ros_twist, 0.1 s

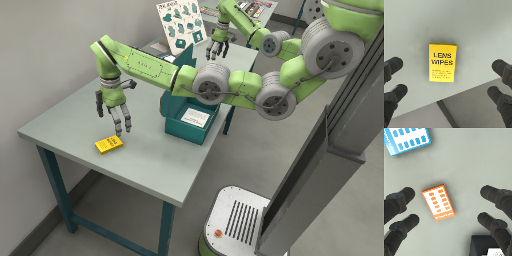R 466 -401 942, 0 0 -100, 31 95 0, 75, tips 19 -46 147, 18 45 146, -18 45 147, -18 -45 147. L 622 278 919, -1 0 -100, -90 44 1, 103, tips 18 58 147, 18 -60 147, -18 -59 147, -18 59 147. Base. Camera 191 837 1506, 20 -74 -65, -92 -37 13

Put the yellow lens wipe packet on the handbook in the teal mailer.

right_twist: {linear: {x: 0.003, y: -0.003, z: -0.002}, angular: {x: 0.00, y: 0.00, z: 0.00}}
right_gripper: {position: 0.075}
right_thumb: {thumb_x: 0.000, thumb_y: 0.000, thumb_z: 0.000}
right_index: {index_x: 0.000, index_y: 0.000, index_z: 0.000}
right_middle: {middle_x: 0.000, middle_y: 0.000, middle_z: 0.000}
right_ring: {ring_x: 0.000, ring_y: 0.000, ring_z: 0.000}
left_twist: {linear: {x: 0.006, y: 0.000, z: -0.004}, angular: {x: 0.01, y: -0.01, z: -0.05}}
left_gripper: {position: 0.085}
left_thumb: {thumb_x: 0.000, thumb_y: 0.000, thumb_z: 0.000}
left_index: {index_x: 0.000, index_y: 0.031, index_z: 0.000}
left_middle: {middle_x: 0.000, middle_y: 0.031, middle_z: 0.000}
left_ring: {ring_x: 0.000, ring_y: -0.032, ring_z: 0.000}
cmd_vel: {linear: {x: 0.000, y: 0.000}, angular: {z: 0.00}}
